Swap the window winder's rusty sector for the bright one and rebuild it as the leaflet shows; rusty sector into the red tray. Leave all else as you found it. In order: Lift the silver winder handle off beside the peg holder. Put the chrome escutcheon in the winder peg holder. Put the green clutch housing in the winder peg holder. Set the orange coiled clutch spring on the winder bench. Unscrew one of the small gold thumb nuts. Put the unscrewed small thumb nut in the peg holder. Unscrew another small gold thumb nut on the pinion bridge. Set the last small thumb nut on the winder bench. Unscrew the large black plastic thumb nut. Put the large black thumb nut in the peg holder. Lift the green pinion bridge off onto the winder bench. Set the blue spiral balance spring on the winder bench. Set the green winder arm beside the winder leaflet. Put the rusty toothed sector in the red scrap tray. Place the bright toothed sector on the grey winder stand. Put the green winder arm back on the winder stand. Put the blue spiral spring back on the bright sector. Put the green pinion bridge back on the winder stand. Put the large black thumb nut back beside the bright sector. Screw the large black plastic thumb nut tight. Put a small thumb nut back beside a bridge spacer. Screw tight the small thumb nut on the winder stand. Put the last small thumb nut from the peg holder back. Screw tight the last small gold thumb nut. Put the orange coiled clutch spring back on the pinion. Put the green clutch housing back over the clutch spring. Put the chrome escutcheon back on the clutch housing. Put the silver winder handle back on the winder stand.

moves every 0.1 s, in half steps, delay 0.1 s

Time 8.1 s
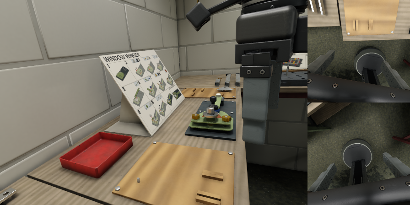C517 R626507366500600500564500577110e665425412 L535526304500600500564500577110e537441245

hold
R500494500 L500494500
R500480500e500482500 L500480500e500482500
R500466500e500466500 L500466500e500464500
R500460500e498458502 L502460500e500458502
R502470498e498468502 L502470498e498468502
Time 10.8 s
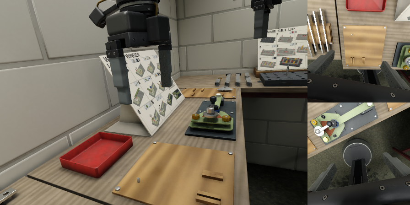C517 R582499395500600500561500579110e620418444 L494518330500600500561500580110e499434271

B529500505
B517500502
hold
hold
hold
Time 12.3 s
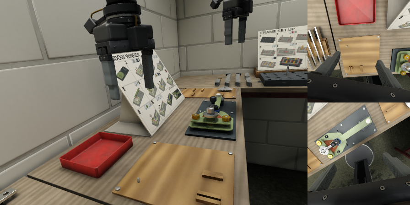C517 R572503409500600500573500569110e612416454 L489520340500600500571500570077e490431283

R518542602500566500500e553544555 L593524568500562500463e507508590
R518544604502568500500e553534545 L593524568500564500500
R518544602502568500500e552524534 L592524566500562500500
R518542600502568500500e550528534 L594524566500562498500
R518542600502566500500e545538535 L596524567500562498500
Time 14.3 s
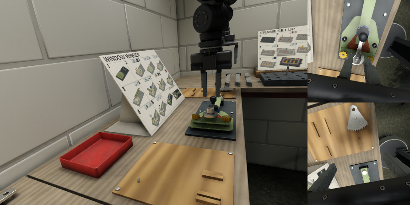C517 R580525462500600500591500458110e636435474 L541538379500600500591500458026e506439339

L502540502
L502544502500498500500
L500538502
L500528500
L500514500
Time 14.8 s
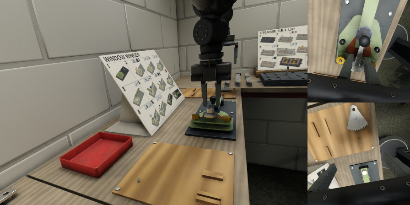C517 R580525462500600500591500458110e636435474 L541547380500600500591500459026e506446342

hold
L500500500
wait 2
L500500498500500500474
hold
L500498500
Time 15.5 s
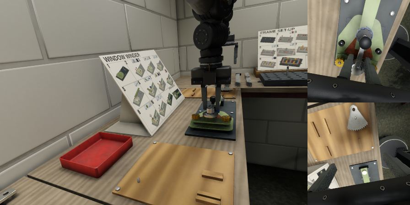C517 R580525462500600500591500458110e636435474 L542549380500600500591500459026e505448342

hold
hold
hold
hold
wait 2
L500478500
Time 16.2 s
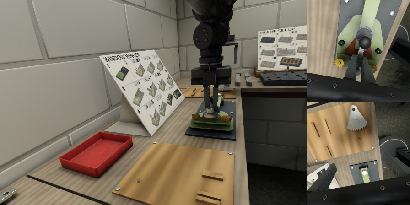C517 R580525462500600500591500458110e636435474 L541549380500600500591500459011e505448342

L498458500
L486434489
L471436475e488444454
L447468455
L427510441
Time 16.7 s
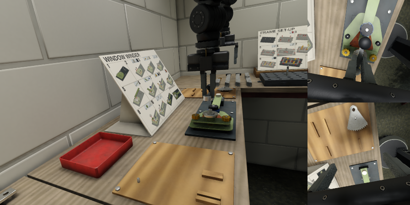C517 R580525462500600500591500458110e636435474 L538537377500600500591500458011e504439336

L417538432
L416544434
L419544433e455526424
L422542435
L420542435
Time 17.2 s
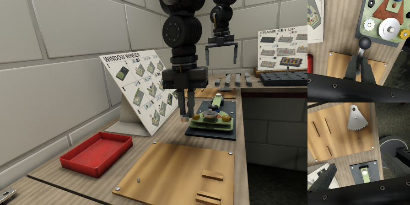C517 R580525462500600500591500458110e636435474 L517546360500600500591500458011e492444317

L418542435
L418544435
L425542440e475546421
L447540455e484546445
L466538470e489538465
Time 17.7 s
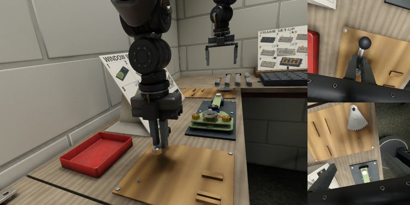C517 R580525462500600500591500458110e636435474 L497558343500600500591500459011e484453296

L484530488
L494520499
hold
L502502500
hold
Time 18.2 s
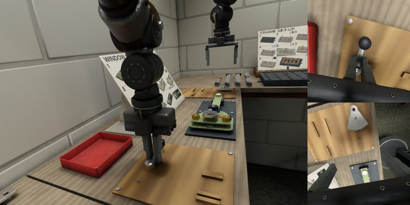C517 R580525462500600500591500458110e636435474 L494563341500600500591500459011e482459292

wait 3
L500500500500502500515
hold
L500500500500500500500
hold
hold
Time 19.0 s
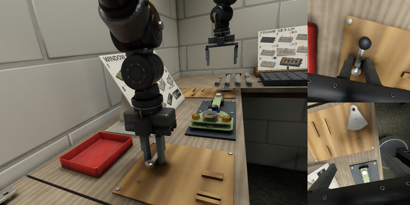C517 R580525462500600500591500458110e636435474 L494563341500600500591500458026e482460292

L500478500
L505456503
L523434515
L544428530
L569442548e517454559
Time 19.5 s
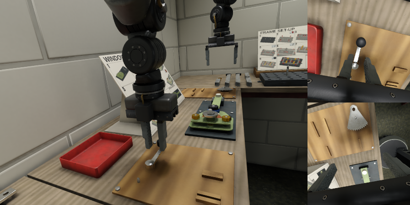C517 R580525462500600500591500458110e636435474 L497554343500600501591500458026e483455291

L587464560e524466585
L593478568
L593480568
L595480569
L596482567
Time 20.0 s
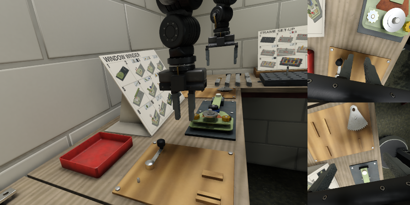C517 R580525462500600500591500458110e636435474 L519545359500600500591500458026e489447312

L590490563e552490596
L581502557500500500500
L557518539
L528528521
L507522506
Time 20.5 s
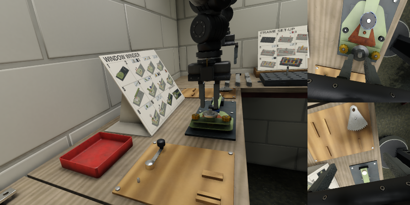C517 R580525462500600500591500458110e636435474 L538545373499600500591500458026e500446335

L500510500
hold
hold
hold
L500500500500500500530
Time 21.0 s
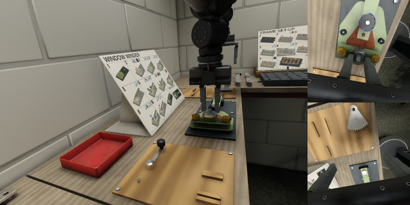C517 R580525462500600500591500458110e636435474 L539548374500600500591500458026e501449336

hold
hold
hold
hold
hold
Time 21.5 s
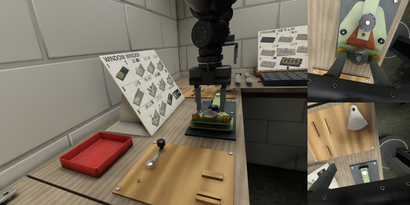C517 R580525462500600500591500458110e636435474 L539548374500600500591500458056e501449337

hold
hold
L498500498
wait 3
L502508500
L502516500
L500518500
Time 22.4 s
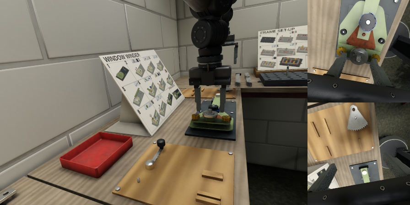C517 R580525462500600500591500458110e636435474 L539548374500600500591500458056e501449336

L500514500
hold
L500502498
hold
hold
hold
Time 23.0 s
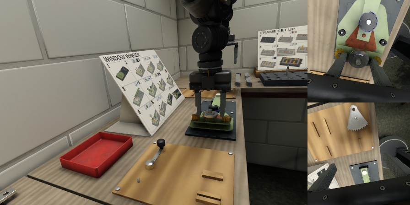C517 R580525462500600500591500458110e636435474 L539551373500600500591500458056e500452337

L500500500500500500460
L500500500500500500460
L500500500500500500460
L500500500500500500460
L500500500500500500490
L500500500500500500490
L500500500500500500490
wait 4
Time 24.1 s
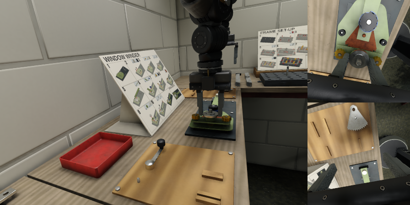C517 R580525462500600500591500458110e636435474 L539551374500600500591500458045e500452337

L500482500
L500462500
L500448498
L500440498
L494428490e502440472
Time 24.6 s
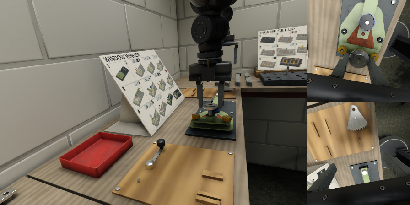C517 R580525462500600500591500458110e636435474 L539543373500600500591500458045e501447336

L484424478e496436456
L465460453e477466439
L448508429e457504427
L439542417e448530421
L437550416
